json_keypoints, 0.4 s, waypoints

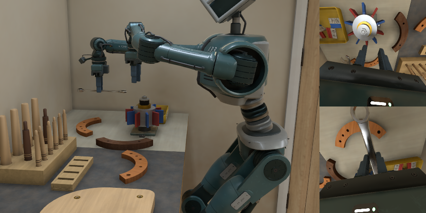R 593 -276 912, 0 0 -100, -7 -100 0, 19. L 414 -142 985, 0 1 -100, 35 94 0, 30. Base. Camera 311 1425 1271, 0 -97 -25, -100 0 1
{"right": {"points": [593.3, -276.1, 1032.5, 594.6, -256.0, 912.5, 591.8, -295.1, 912.4]}, "left": {"points": [414.5, -142.3, 1105.5, 423.0, -118.0, 985.6, 405.6, -165.2, 985.3]}, "base": [0.0, 0.0, 0.000]}

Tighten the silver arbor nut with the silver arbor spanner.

{"right": {"points": [592.8, -275.5, 1033.6, 593.3, -265.2, 913.6, 591.9, -285.1, 913.6]}, "left": {"points": [413.8, -141.5, 1106.2, 422.4, -117.3, 986.3, 405.0, -164.5, 986.1]}, "base": [-15.6, 58.1, -0.002]}
